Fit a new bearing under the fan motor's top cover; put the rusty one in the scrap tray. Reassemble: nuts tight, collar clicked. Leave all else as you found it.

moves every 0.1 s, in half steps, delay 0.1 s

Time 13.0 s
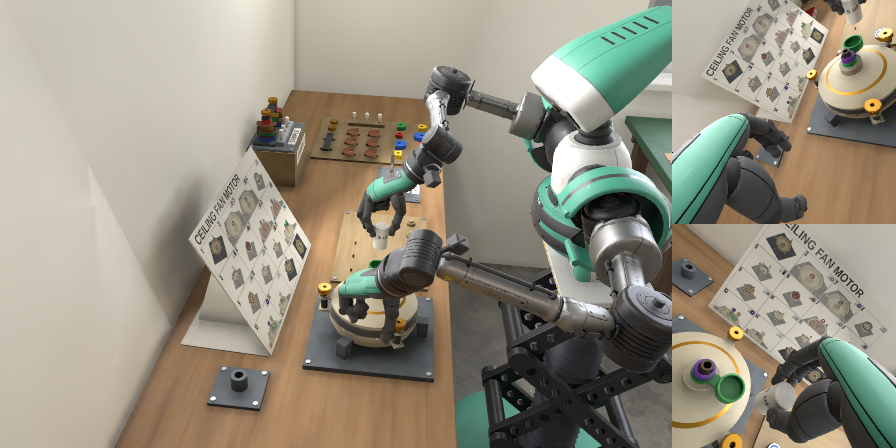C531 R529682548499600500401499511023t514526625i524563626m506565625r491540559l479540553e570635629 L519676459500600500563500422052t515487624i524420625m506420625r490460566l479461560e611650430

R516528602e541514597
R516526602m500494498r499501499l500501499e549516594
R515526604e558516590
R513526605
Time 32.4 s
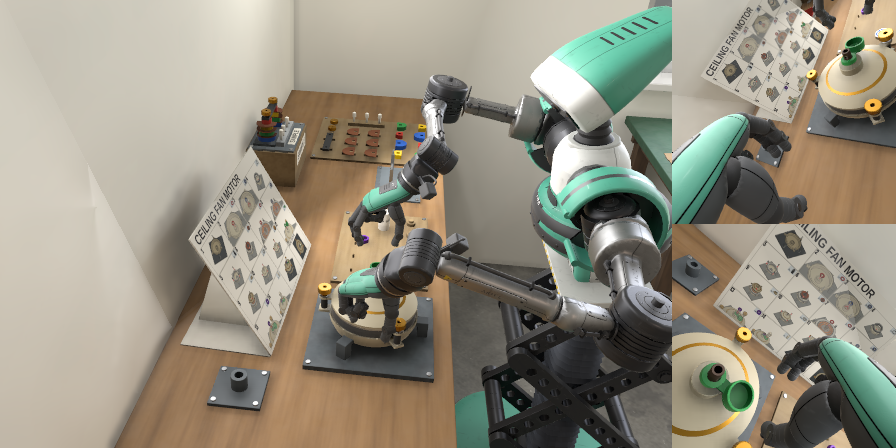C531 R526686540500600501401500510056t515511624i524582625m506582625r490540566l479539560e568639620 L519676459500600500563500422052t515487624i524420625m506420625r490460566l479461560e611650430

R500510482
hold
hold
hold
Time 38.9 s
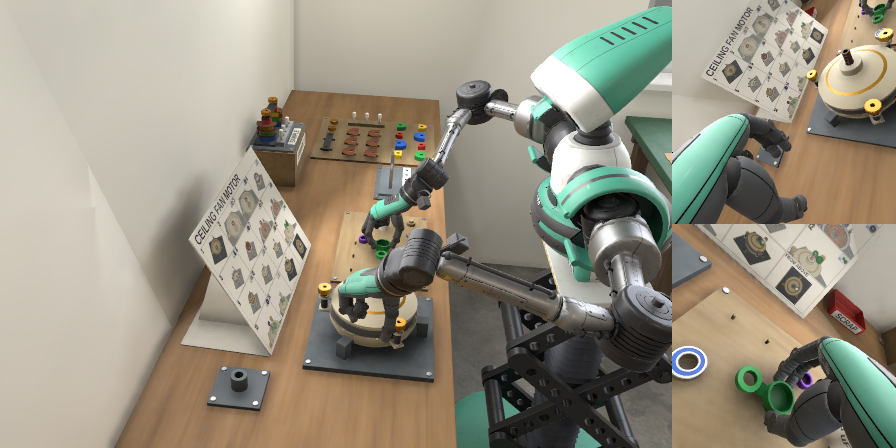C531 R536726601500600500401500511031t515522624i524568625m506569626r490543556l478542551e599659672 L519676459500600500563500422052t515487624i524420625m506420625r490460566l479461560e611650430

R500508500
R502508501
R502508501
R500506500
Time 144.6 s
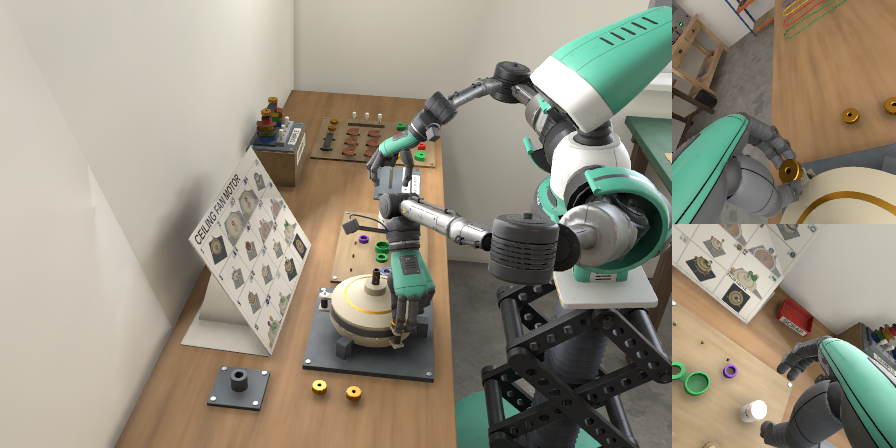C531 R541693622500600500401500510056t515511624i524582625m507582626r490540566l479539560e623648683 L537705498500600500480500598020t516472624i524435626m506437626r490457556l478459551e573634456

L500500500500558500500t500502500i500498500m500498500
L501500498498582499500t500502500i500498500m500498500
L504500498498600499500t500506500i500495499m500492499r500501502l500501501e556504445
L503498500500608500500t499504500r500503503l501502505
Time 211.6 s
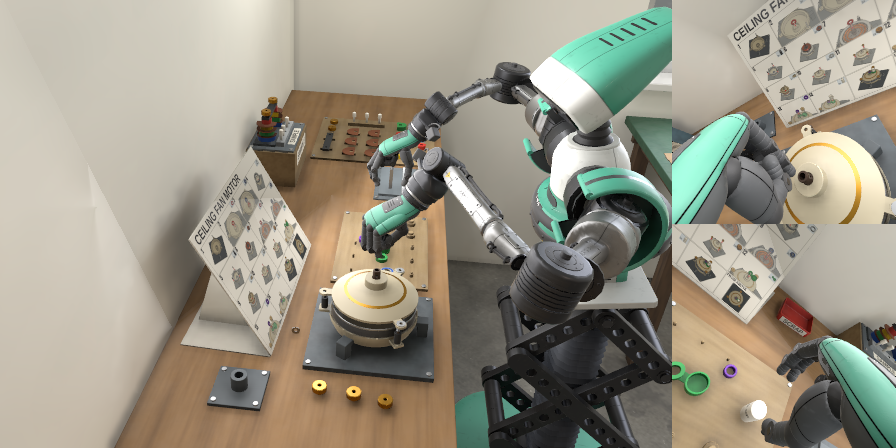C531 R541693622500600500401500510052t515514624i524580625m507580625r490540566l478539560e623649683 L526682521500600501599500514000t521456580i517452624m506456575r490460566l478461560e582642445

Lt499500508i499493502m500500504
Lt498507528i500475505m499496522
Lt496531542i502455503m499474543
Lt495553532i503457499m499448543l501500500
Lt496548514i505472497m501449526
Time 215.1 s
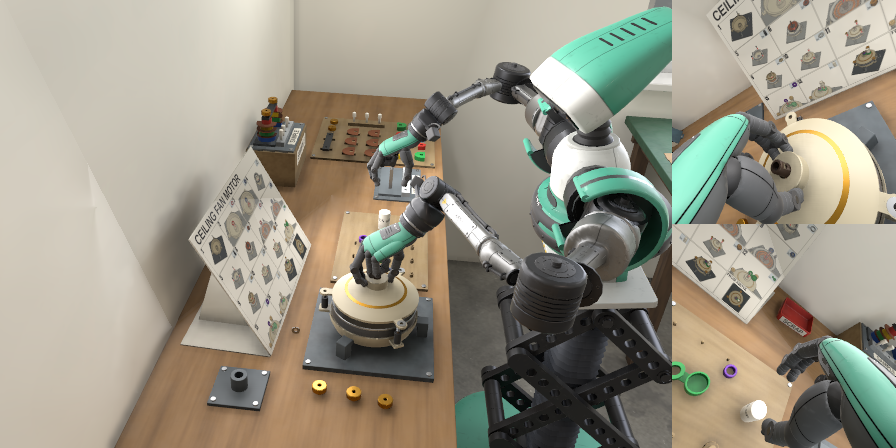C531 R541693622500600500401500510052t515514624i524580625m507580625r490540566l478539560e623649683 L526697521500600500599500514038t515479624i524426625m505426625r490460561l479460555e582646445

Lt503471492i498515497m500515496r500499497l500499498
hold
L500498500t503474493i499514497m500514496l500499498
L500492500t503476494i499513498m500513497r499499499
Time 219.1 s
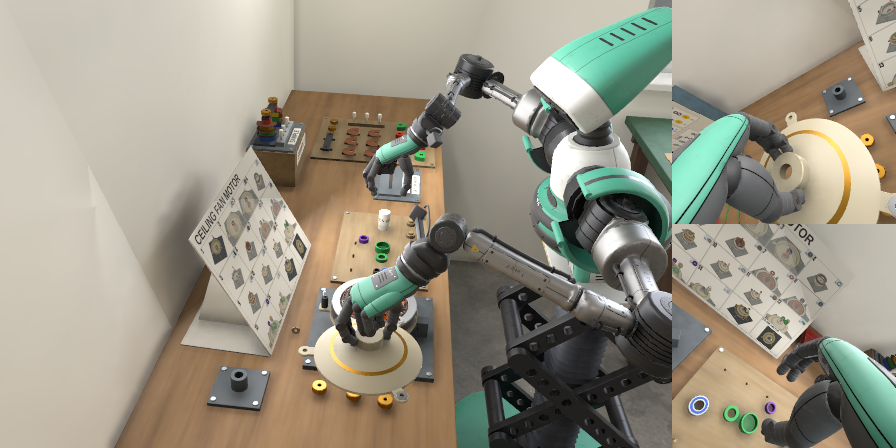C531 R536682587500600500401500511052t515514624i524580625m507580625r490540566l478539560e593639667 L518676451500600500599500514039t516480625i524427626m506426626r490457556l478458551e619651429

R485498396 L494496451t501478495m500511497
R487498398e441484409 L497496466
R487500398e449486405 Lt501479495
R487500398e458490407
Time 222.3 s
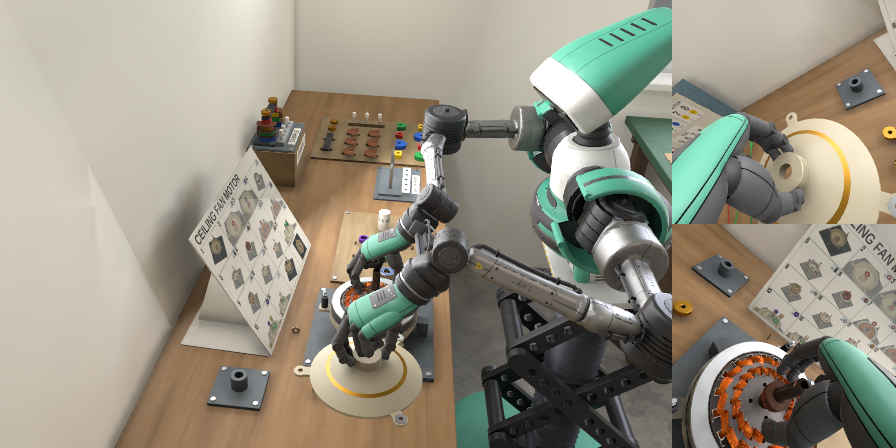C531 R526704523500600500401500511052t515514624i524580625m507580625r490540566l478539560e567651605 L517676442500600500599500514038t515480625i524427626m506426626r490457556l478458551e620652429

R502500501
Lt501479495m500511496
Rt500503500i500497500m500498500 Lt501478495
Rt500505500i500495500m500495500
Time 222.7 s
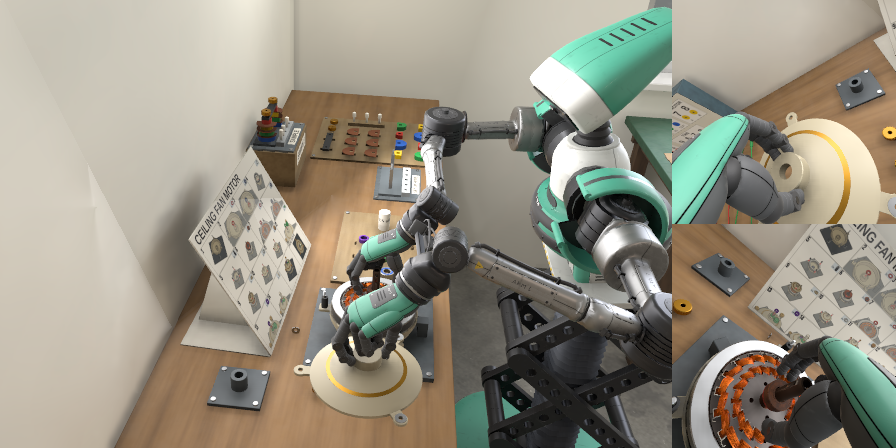C531 R526704524500600500401500511052t515514624i524580625m507580625r490540566l478539560e567652605 L517676442500600500599500514038t515480624i524427626m506426625r490457556l478458551e620652429

Rt500505500i500495500
Rt500504500i500495500m500495500 Lt502477494i498511497m500512496
Rt500504500i500495500m500495500
Rt500504500i500495500 Li498511498
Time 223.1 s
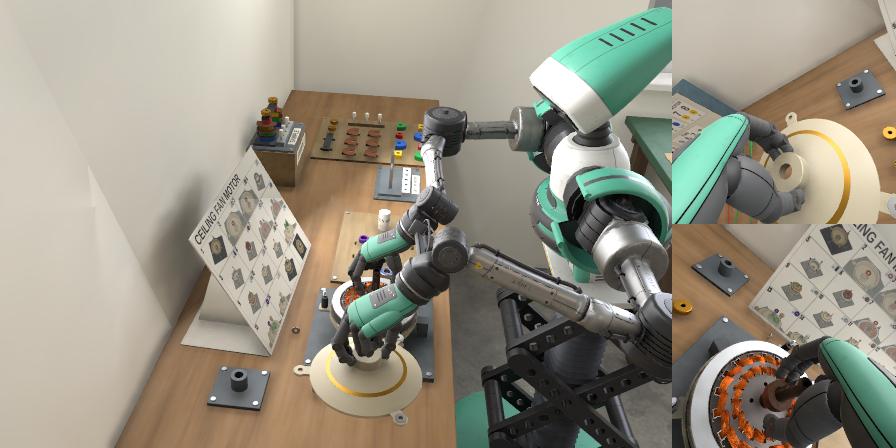C531 R525704524500600500401500511040t515519624i524574625m506574625r490540566l478539560e567652605 L517676442500600500599500514038t515480624i524427625m506426625r490457556l478458551e620652429

Rt500504500i500495500m500496500 Lt502473493i499513498m500513496
Rt500504500i500495500m500496500 Lt502471491i498514497m500515495
Rt500504500i500499500m500496500 Lt502471492
Rt500501500i500501500m500495500 Lt502474493i498513497m500513496
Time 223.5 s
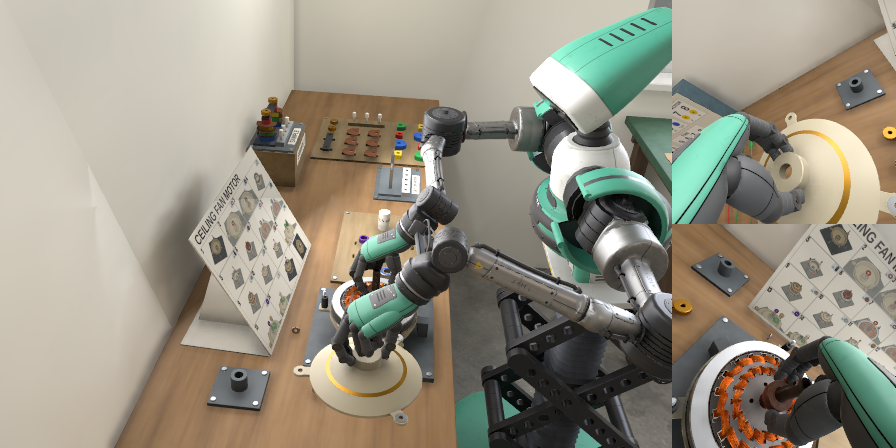C531 R525704524500600500401500511031t515523624i524569626m506569625r490540566l478539560e567652605 L517676442500600500599500514038t516480624i524427626m506426625r490457556l478458551e620652429

Rt500507499i499495499m500497499l501500499 Lt501475493i499512497
Rt502522494i499487497m499491497r500500498l501500498 Lt501477494m500512496
Rt502528491i498485496m499488495r500500497l501500497 Lt501479495i499510498m500511497
Rr500500497
Rt503527491i498484496m500486495r500500497l500500497 Lt501480495
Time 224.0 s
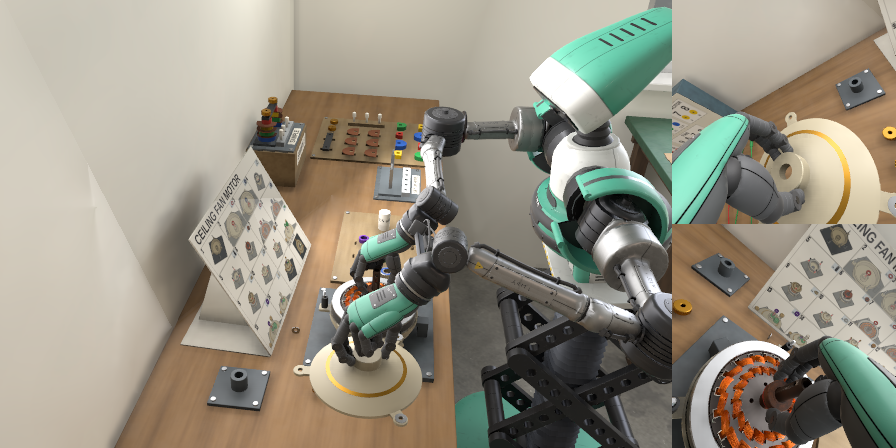C531 R525704524500600500401500511028t515526624i524568625m506568625r490540564l479539558e567652605 L517676442500600500599500514038t515480625i524427625m506426625r490457556l478458551e620652429

Rt503528490r500500497
Ri498483495m500486494r500500497l500500498
Rt503530489m499486494r500500497l501501498 Lt501477494
Rt504530489m499485494l501501498 Lt502475494i498512498m500513496
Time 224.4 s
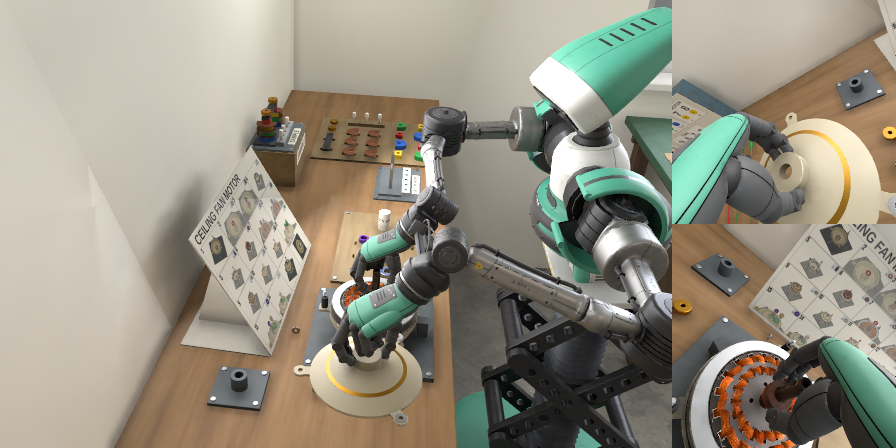C531 R525704524500600500401500511027t515526624i524568626m506568625r491540560l479540555e567652605 L517676442500600500599500514038t515480624i524427625m506426625r490457556l478458551e620652429

Rt504531488i498483494r500501498l500501498 Lt502474493i498513497
Ri498482494r499501498l500500498
Rt504533487m500484493l500501498 Lt501475494
R502494501i497481494r499501499
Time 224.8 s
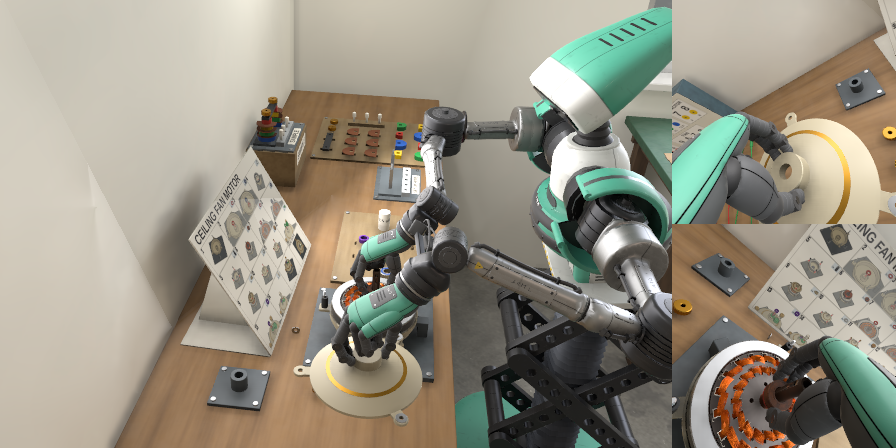C531 R525704524500600500401500511027t515526624i525568625m506567625r490541557l479541552e567652605 L517676442500600500599500514038t516480624i523427626m506426625r490457556l478458551e620652429

R500490500t504534486l500501499 Lt501476494i499512498
R500486500t505536485i496480493m499482492r500502499
R502480501t505537484i496479493 Lt501478495i499510498m500511496
R502478501 Lt501479495
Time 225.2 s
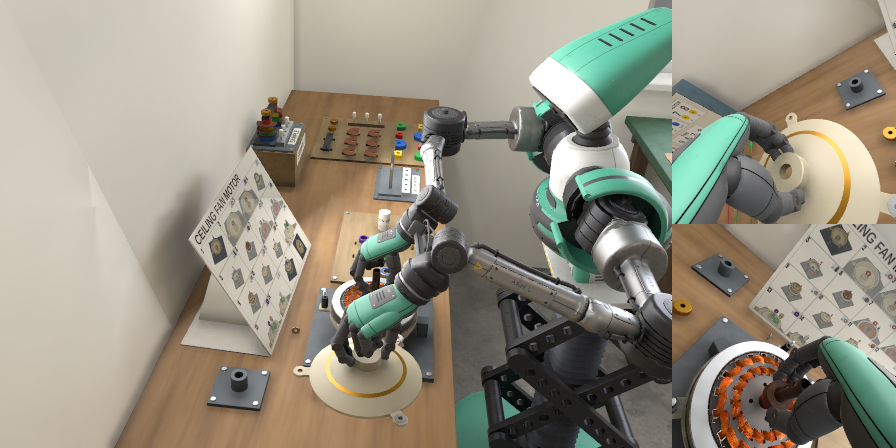C531 R525703523500600500401500511027t515526624i524568625m505567625r490542556l478542551e567652605 L517676442500600500599500514038t515480625i524427626m506427625r490457556l478458551e620652429

R503480500 Lt501481496i499509498m500510497
Lt501482496i499508498m500509497
R502484501
R502486501
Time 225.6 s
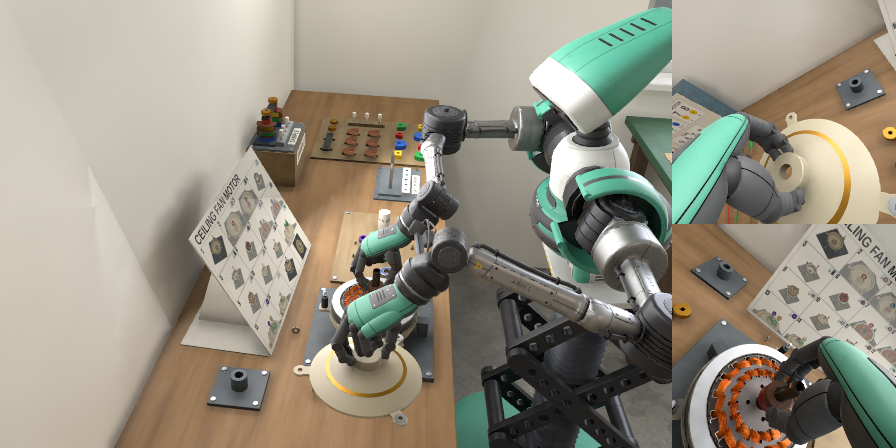C531 R525701523500600500401500511026t516526624i523568626m505567625r490543556l478542551e567651605 L517676442500600500599500514039t515480625i524427625m506426625r490457556l478458551e620652429

Lt502477494i498510498m500511496
Lt502474493i498512498m500513496
Lt502472492i498513497
Rt502537484 Lt502471492i499514497m500514495
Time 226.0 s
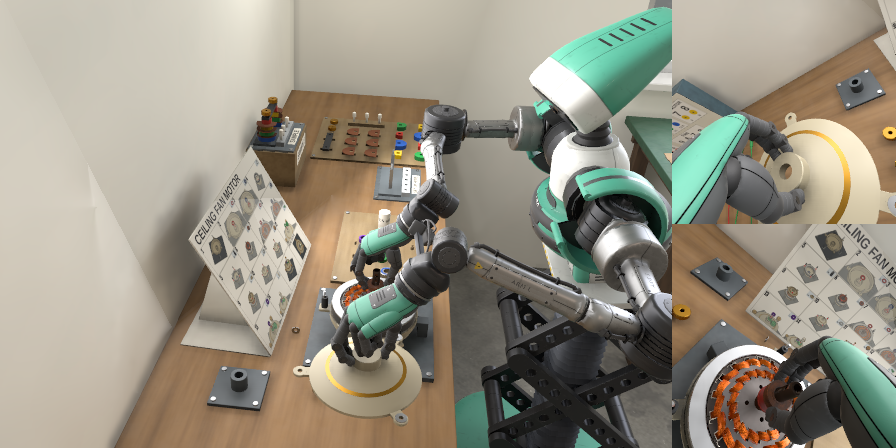C531 R525700523500600500401500511026t516526624i523568626m505567625r490543556l478542551e567650605 L517676442500600500599500514038t516480624i523427626m506426625r490457556l478458551e620652429

R504492501 Lt502472492
Lt502474493i498513497
Lt501475494m500513496
Lt501477494i498511498m500512496
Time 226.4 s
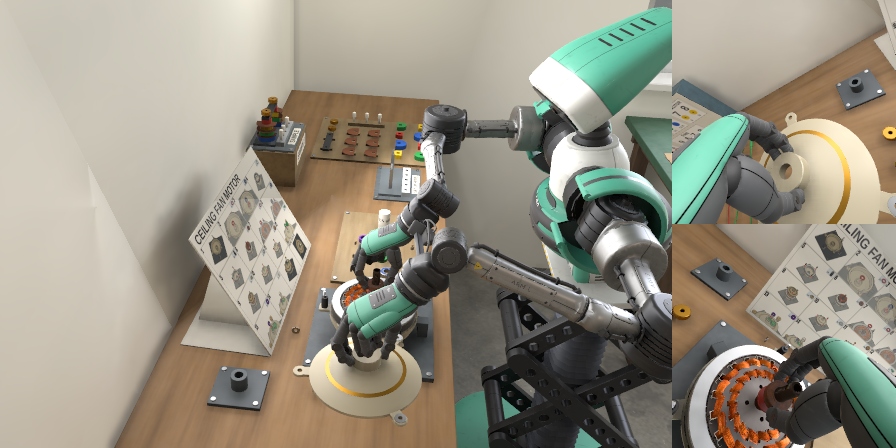C531 R525700523500600500401500511026t515526624i523568626m505567625r490543556l478542551e567650605 L517676442500600500599500514038t516480624i524427625m506427625r490457556l478458551e620652429

hold
R502488501 Lt501479495i499510498m500511497
R502476501
R503466503
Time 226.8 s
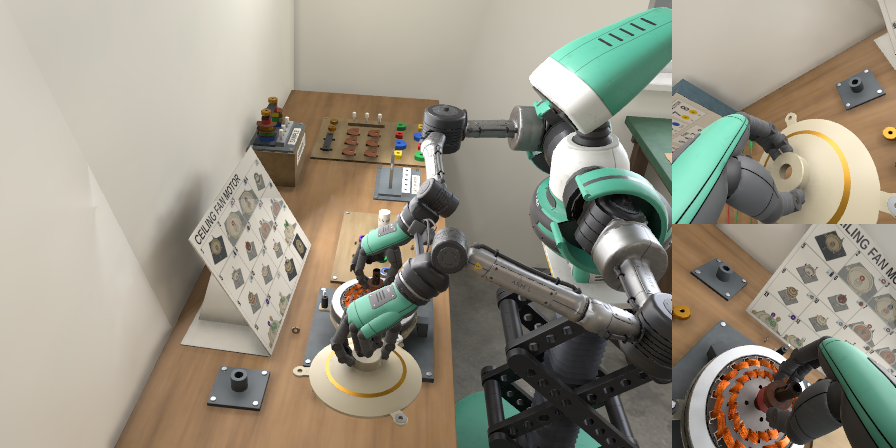C531 R525699523500600500401500511026t515526624i523568626m505567625r490543556l478542551e567650605 L517676442500600500599500514038t515480624i524427626m506426625r490457556l478458551e620652429

R503464503
R502464501
R503464500
R504462501
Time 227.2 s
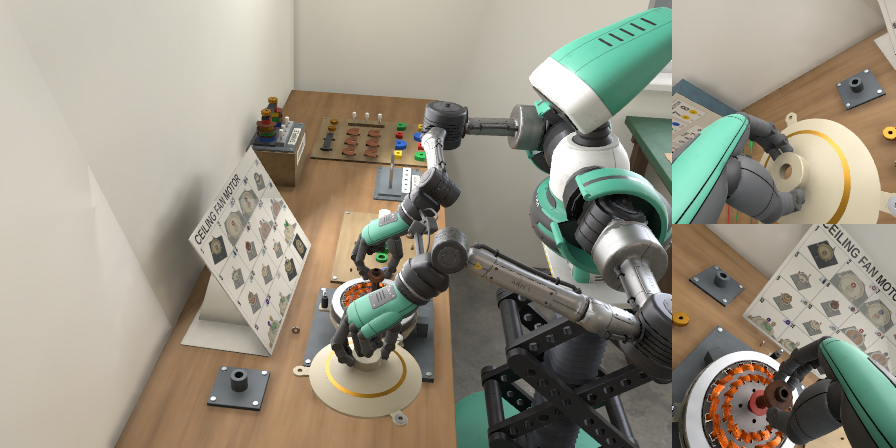C531 R525693523500600500401500511026t515526624i523568626m505567625r490543556l478542551e567648605 L517676442500600500599500514038t515480624i524427626m506426625r490457556l478458551e620652429

R503458503e501480498
R500448513e504462508
R498438530e507444526
R495448556e504460551
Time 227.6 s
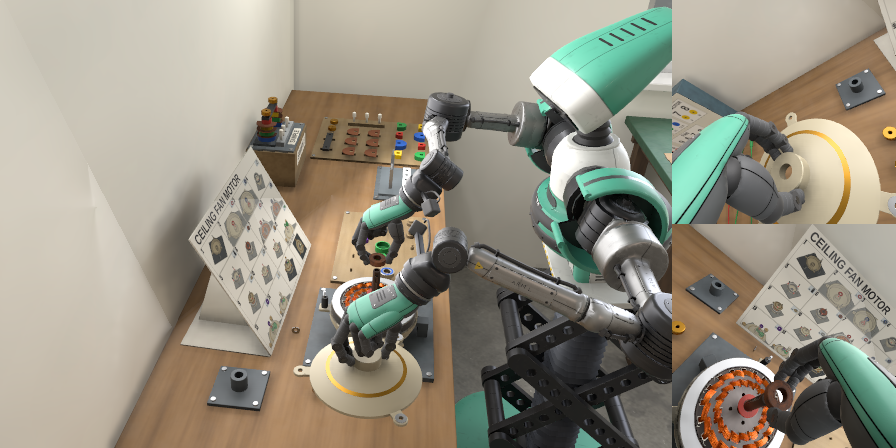C531 R525684525500600500401500511026t515526624i523568626m505567625r490543556l478542551e567643606 L517676442500600500599500514038t515480624i524427626m506426625r490457556l478458551e620652429

R490474586e504484579
R485494605503498500500e507502595
R486504611506494500500e514506601
R488512608508488499500e518518596
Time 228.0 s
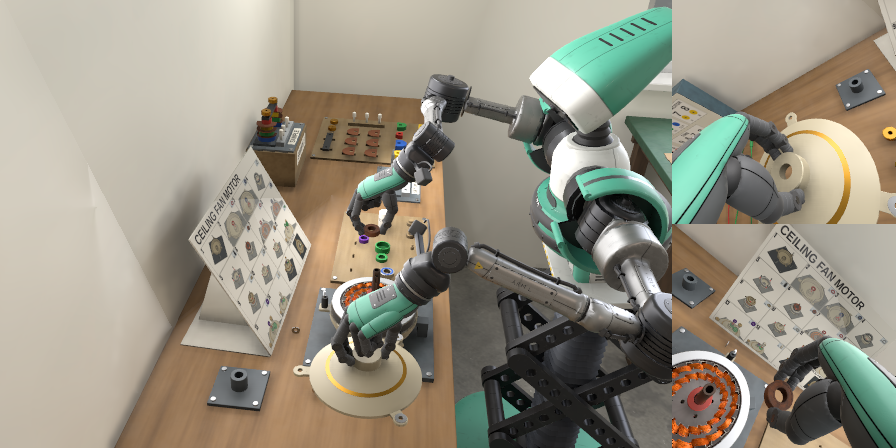C531 R523679544499600501401499510026t515526624i523568626m505567625r490543556l478542551e568638621 L517676442500600500599500514038t515480624i524427626m506426625r490457556l478458551e621652429

R488512605510484501500
R488514605513482500500
R487512606514478502500
R487512606516476503500t502537484i498478492
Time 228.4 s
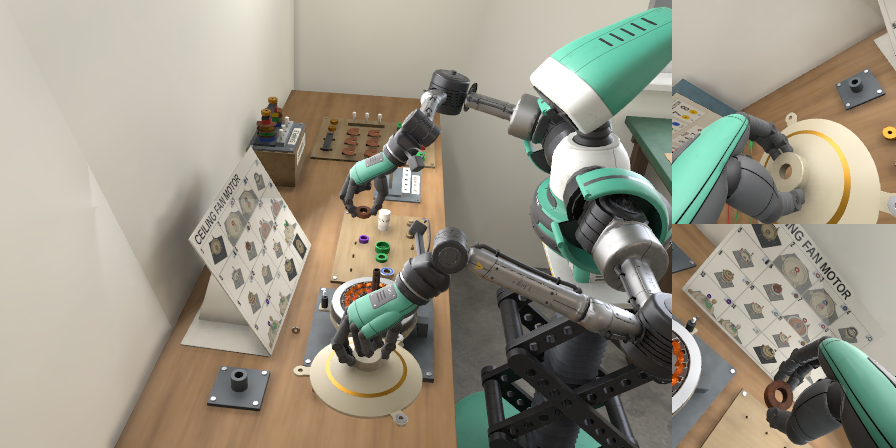C531 R520682567498600509400499498026t515526624i523568626m505567625r490543556l478542551e573641641 L517676442500600500599500514038t515480624i524427626m506426625r490457556l478458551e621652429

R489512606516474506500e552506581
R489512606518474507500e558506577
R489510606518472507500e563512574
R488512605518472507500e567514569
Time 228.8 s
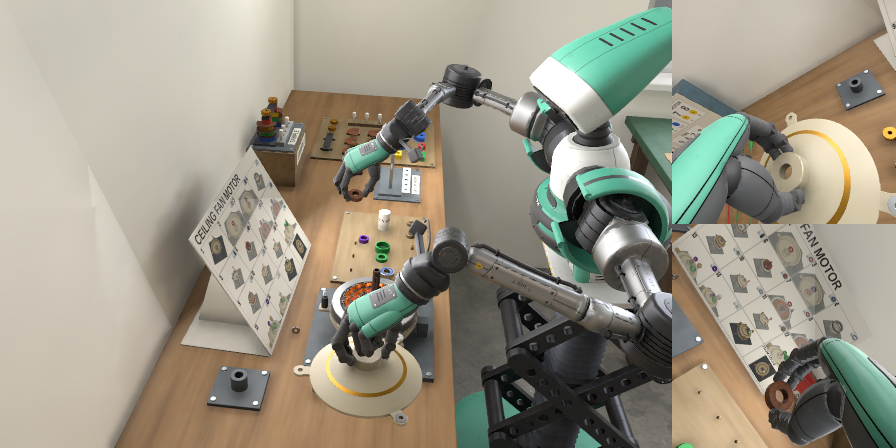C531 R517684590491598520403496478026t512526624i524567625m505568625r490543556l478542551e584643659 L517676442500600500599500514038t515480624i524427626m506426625r490457556l478458551e621652429

R485512605518472510500e568512559
R476516600517472511500t506536485m501481492e561514546
R458520590515472510500e545516533 Le501502498
R439524576515472510500e520516514
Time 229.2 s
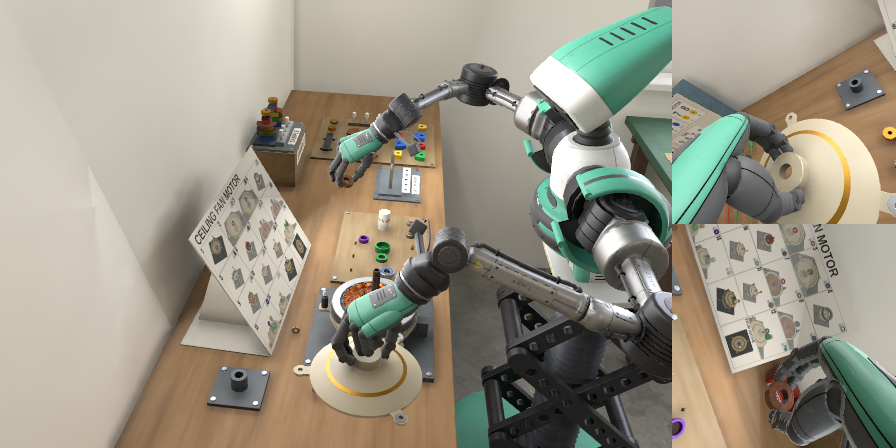C531 R512688613479594529410494457026t512526624i524567625m506568625r490543556l478542551e598647672 L517676442500600500599500514038t515480624i524427626m506426625r490457556l478458551e621652429

R418528557514474512500t507537484m499482492e494516498
R407524542511476512500e476510485
R405530535509478511500e465514476
R404528534509480511500e456514468
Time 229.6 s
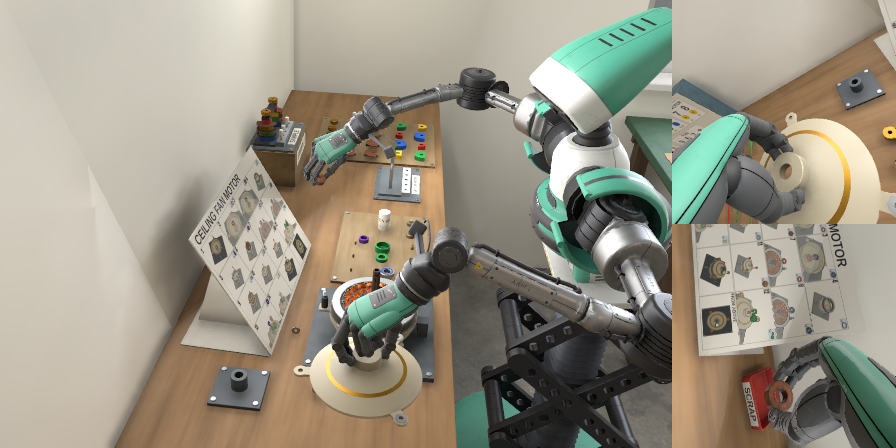C531 R493694625467589532420493440026t512526624i524567625m507568625r490543556l478542551e598650672 L517676442500600500599500514038t515480624i524427626m506426625r490457556l478458551e620652429

R402526533507484511500e450514460
R402530533504488508500t508537484e446520452
R401528534e438522437
R407536529e435530425
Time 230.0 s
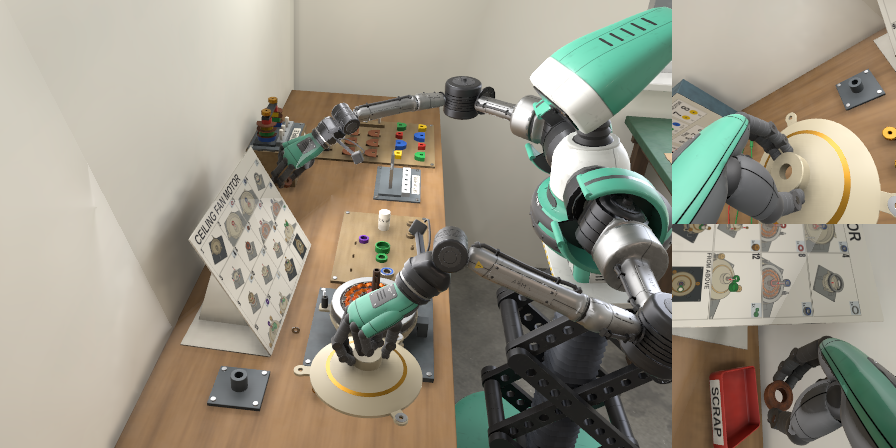C531 R472700633459585532428491431026t514526624i524567625m507567625r490543556l478542551e588653664 L517676442500600500599500514038t515480624i524427626m506426625r490457556l478458551e620652429

R418548523e437540413
R440558515e450542419
R466558506e468536439
R486542498e484524463
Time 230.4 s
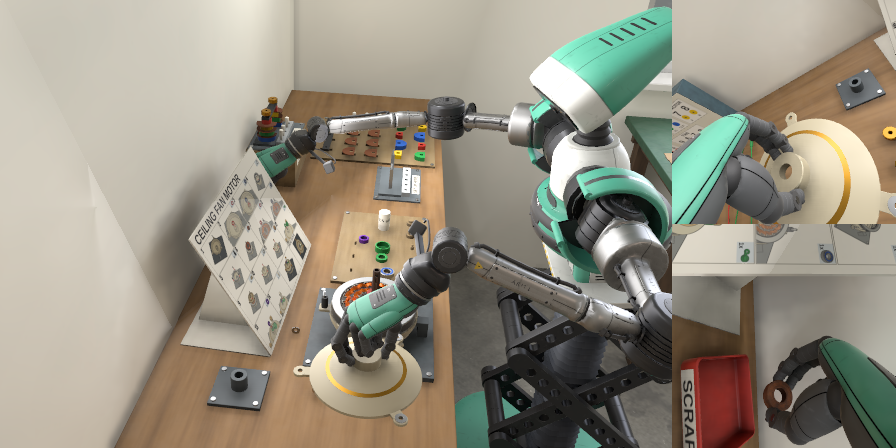C531 R456711638459585532428491431026t516526624i524567625m507567625r490543556l478542551e576660647 L517676442500600500599500514038t515480624i524427626m506426625r490457556l478458551e621652429

R497518495e493510484
Re498502496
hold
hold
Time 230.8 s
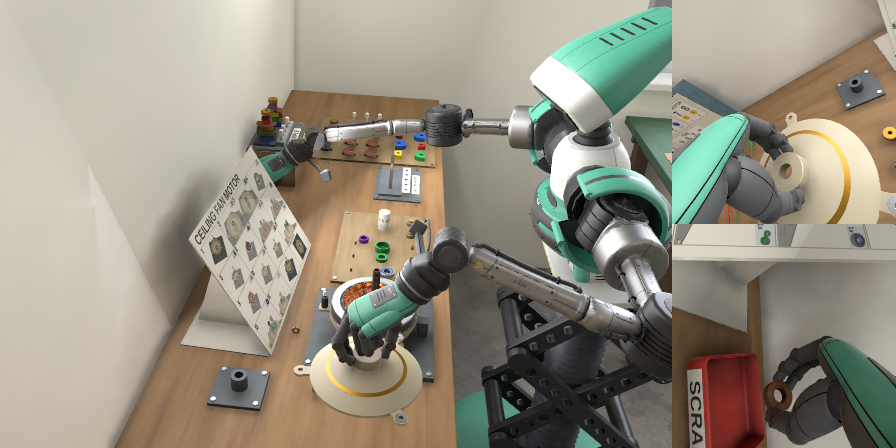C531 R455715638458585532428491431026t516526624i524567625m507567625r490543556l478542551e574664642 L517676442500600500599500514038t515480624i524427626m506426625r490457556l478458551e621652429

R509512508t504531488i497482494m499486495
R517524514t503527491i497484495m499489496
R518532515t502523493i498486496m500490497
R514536512t502521494i498487497m500492498
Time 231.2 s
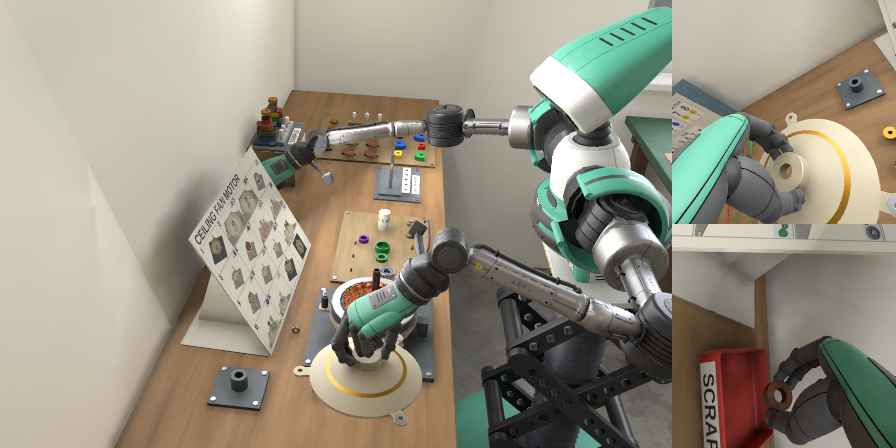C531 R457719639458585532428491431027t516525624i523568625m506567625r490543556l478542551e575665645 L517676442500600500599500514038t515480624i524427626m506426625r490457556l478458551e621652429

R508536506t501519495i499488497
R502532501t501518495i498489497m500493497
R500518497t501517495m500493497
Rt501516496i498490497m500494498
